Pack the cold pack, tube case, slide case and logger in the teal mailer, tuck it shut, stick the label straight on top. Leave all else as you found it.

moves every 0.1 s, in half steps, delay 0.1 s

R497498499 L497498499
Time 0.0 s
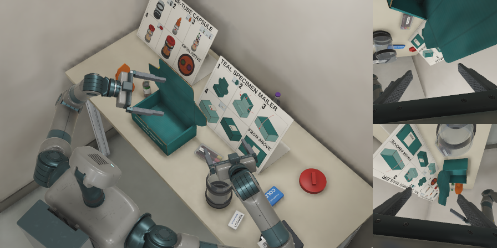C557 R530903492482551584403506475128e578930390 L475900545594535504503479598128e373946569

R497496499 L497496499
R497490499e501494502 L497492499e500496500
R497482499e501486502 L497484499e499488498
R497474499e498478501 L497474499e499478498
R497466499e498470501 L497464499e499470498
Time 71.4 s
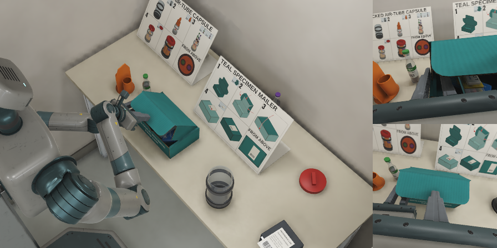C557 R457935545552574542564499423000e451910440 L454955579570534562567496426024e324913530

L446472450500502500500
L424464434
L418462436e414480482
L426468473499502504500
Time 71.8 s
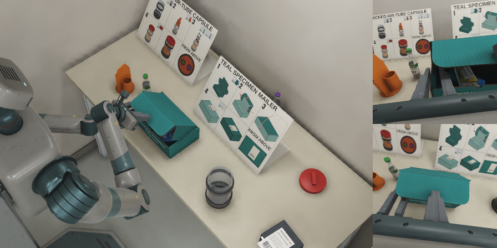C557 R457935545552574542564499423000e451910440 L446952573570535562567496426024e316912527

L440476517495506512500
L461482555491508518500
L485482572486512521500
L521472573480516521500
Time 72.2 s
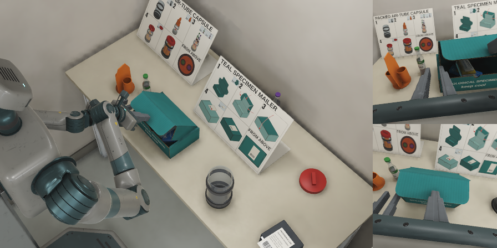C557 R457935545552574542564499423000e451910440 L435948573570540559565498424024e305905534

L551462568474520523500e552408660
R501498497 L570454559469524522500
L577450557468524523500
L577450555466526524500
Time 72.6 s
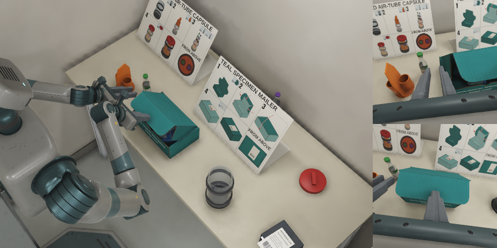C557 R457935545552574542564499423000e451910440 L442943585569556545557495418024e312891559

L578450553466526524540
L581462537466524524540
L588480513466524524540
L599506483468524523540
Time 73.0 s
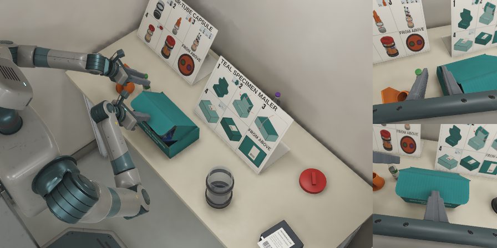C557 R457935545552574542564499423000e451910440 L455935595565572523546486412054e327874578

L605526460468524523540
L608540444469522521540
L609544440469522521522
L606546436471522520500
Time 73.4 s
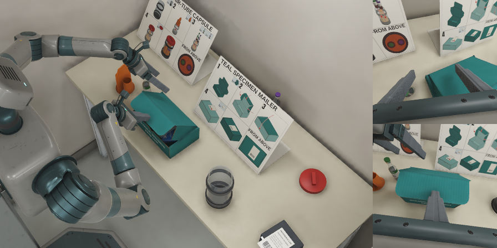C557 R457935545552574542564499423000e451910440 L473939590556583499536474410112e351871582

L601544434473520519500
L584546427476518518500
L563548421483514514500
L537544425489508510500
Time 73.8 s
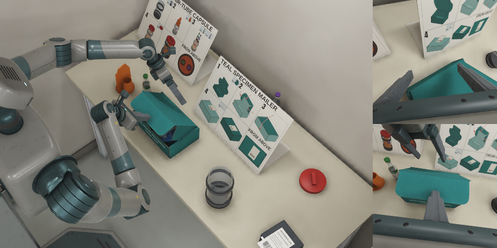C557 R457935545552574542564499423000e450910440 L490948580545587478529463412125e378872575

L515536436494504506500
L495524451497502503500
L482514464
L482506478
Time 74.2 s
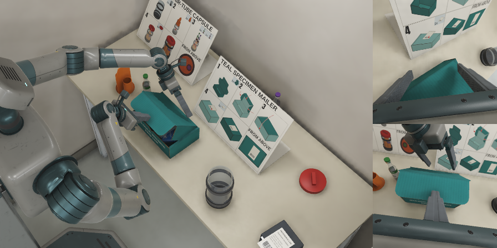C557 R457935545552574542564499423000e450910440 L495955569540587471527459413125e387875568

hold
hold
hold
hold
R504522501503500497500 L496498495
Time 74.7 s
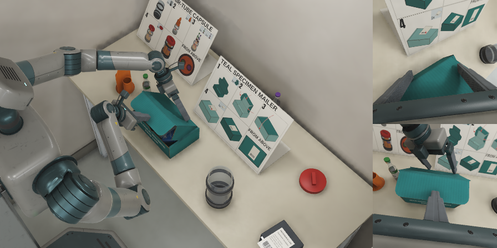C557 R457935545552574542564499423000e450910440 L493956566540587471527459413125e385877569

R508544506504500494500e505504488 L496500493501498502500
R516556510e507502489
R521550514 L498500494501498502500
R526538517
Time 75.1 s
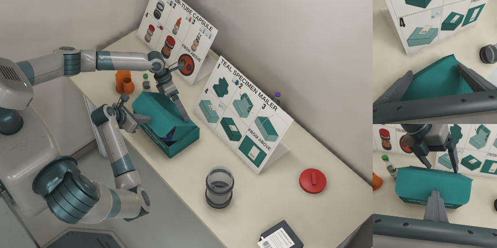C557 R458940546554572544563499423000e451911439 L492956566540587472527459413125e384877569

R525530517
R521522514 L496500495500500500500
R518520511 L496500495502500499500
R512520505 L496500495506502498500e495496504
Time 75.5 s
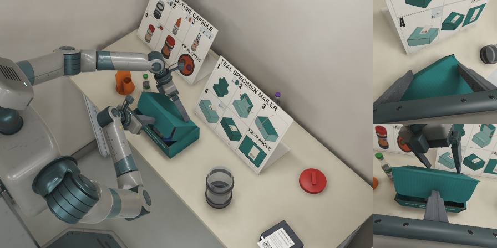C557 R462946549554572544564499423000e451910439 L492956566539588472528460413125e384877569

R504522501 L496502493510504497500
R499522496 L493506492515506495500
R493524492 L493510490517506494500
R493526490 L491512490521508493500
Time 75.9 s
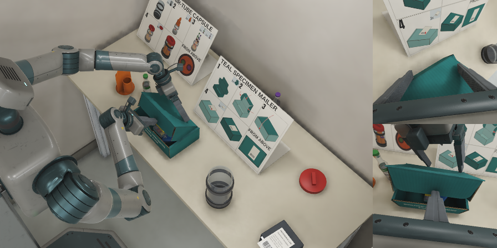C557 R463950550554572544564499423000e451910439 L492955566542588476526463411125e382876570

R490528489 L491512492521508493500
R490526489 L493512492522508495500
R487522487 L495512491520506496500
R478504478e498506486 L496512493520506496500
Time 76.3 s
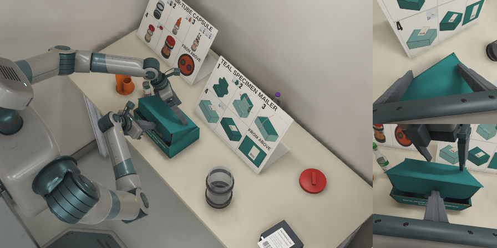C557 R461955548554572543563499423000e449912437 L492957565545588484521472407125e378878571

R470482466 L494512496520508496500
R475466443 L495512497520508496500
R486460423 L495512497522508495500
R498462402 L495512497522508495500
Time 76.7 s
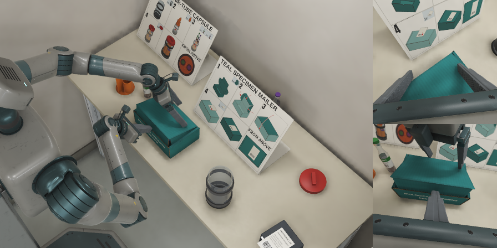C557 R457954543554572544564499423000e448913433 L491958564548587491517480404125e376879571

R505462393e530514417 L497510497522506495500
R510464388e534510411 L497510499520504498500
R512466393 L497510499518502498500
R509476424 L497510499515502501500
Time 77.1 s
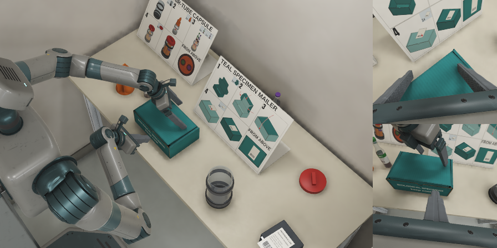C557 R457948526554572544564500423000e453916419 L491959564551586499514491401125e375881570

L497508499513502500500
L497506499509502501500
R501498497
hold
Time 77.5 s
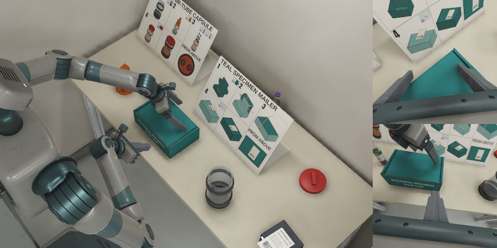C557 R458945516554572544564500423000e455917411 L491959564552585504513497401124e374881569

hold
L497510499505500503500
hold
hold
hold
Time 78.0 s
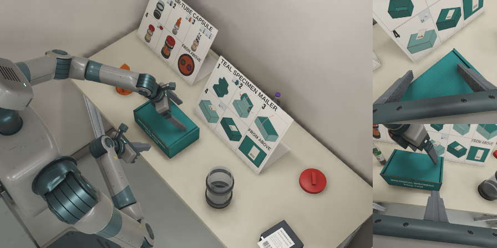C557 R458945516554572544564499423000e455917411 L491959564552585504513497401124e374881569

R522496476501500502500 L501476502
R545492450499498503500 L503448503504498501500e502478518
R570490423494494502500e568480425 L508436506508490485500
R582488408489488499500e585468412 L510448505509482470500
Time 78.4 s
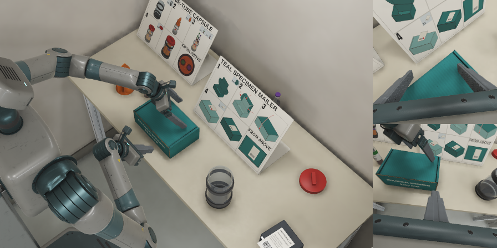C557 R463944512553573544564499423000e457917408 L492955565552585506514498401125e374880570

R590490402487484498500e594456402 L508470504509474461500
R593492398484482497500e596448395 L506484506508468460500
R596494400484480495500e595438391 L504494507508466466500
R597498397484480495500e590426389 L502498508508464474500
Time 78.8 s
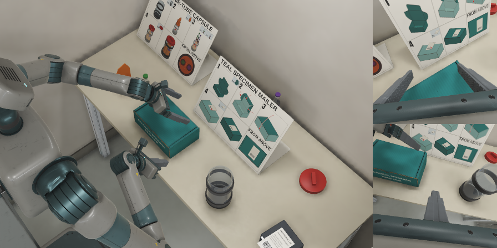C557 R478943495550576543571493430000e472910391 L493950566566573518529498404125e367886568

R597502397483478493500e585416386 L500498506510464484500
R595504396483478493530e579408386 L497498505510466491500
R595506396482476491500 L497496503
R595508398482474491500 L496498501505488496500
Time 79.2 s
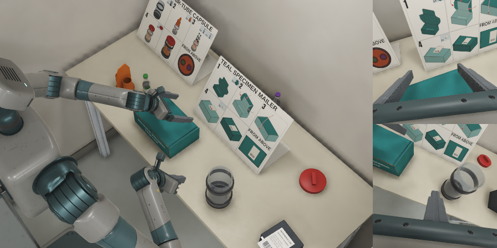C557 R497944475547578541580482443000e489893366 L494950567567565536548499412125e365898556

R595510398481472487500
R593510398482470485500
R593512398481468481500
R593514396480466477500e527396422 L498498501500500500500
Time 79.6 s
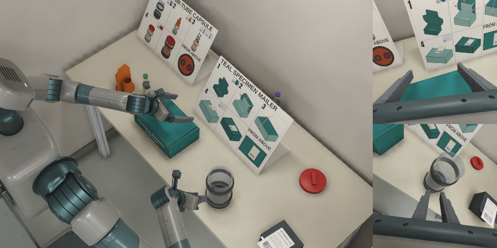C557 R511945460546579541586471458030e495879353 L493950567567564538550500413125e365899555

R595516396479466473500
R595516398478464469500
R593516396476464464500
R595514396474462460500
